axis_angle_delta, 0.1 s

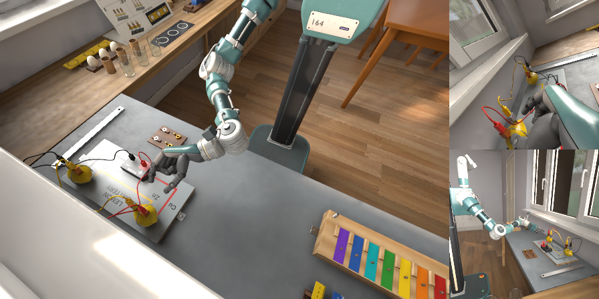R 693 -228 139, 88 -11 -46, -12 -99 1, 22, tips 17 21 124, 16 73 126, 7 43 70, -10 41 62, -22 40 55. Base. Camera 829 17 636, -51 -24 -83, -44 90 1

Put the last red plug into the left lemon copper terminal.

position: -5.1 0.5 2.8; rotation: -0.25 -0.67 -0.70 0.1; gripper: 2.3; thumb: -0.1 -0.2 0.1; index: 0.0 0.1 0.0; middle: 0.0 0.0 0.3; ring: 0.0 0.0 0.2; little: 0.0 0.0 0.1
base: 0.0 0.0 0.0
